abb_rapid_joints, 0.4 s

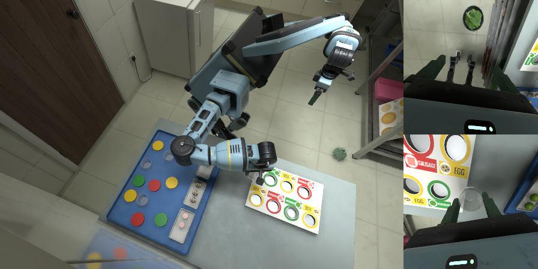R joints -49 84 88 127 94 -97 88, 345 -455 96, -2 0 -100, -84 -55 1, 52. L joints 146 9 -84 92 114 -98 85, 431 -23 254, 0 0 -100, 0 -100 0, 110. Torso joints 338. Base. Camera 314 -857 1009, -26 43 -86, 86 51 0
T_ROB_R: MoveAbsJ [-49.1,84.0,88.3,126.8,94.0,-97.2,87.7], vmax, fine, tool0;
T_ROB_R: g_MoveTo 51.6;
T_ROB_L: MoveAbsJ [145.7,9.3,-84.5,91.7,114.1,-98.1,85.4], vmax, fine, tool0;
T_ROB_L: g_MoveTo 110.0;
Set_torso [337.6];
Set_base [0.0,0.0,0.0];

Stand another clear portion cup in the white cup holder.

T_ROB_R: MoveAbsJ [-48.2,101.5,84.3,112.4,93.6,-93.5,90.6], vmax, fine, tool0;
T_ROB_R: g_MoveTo 49.7;
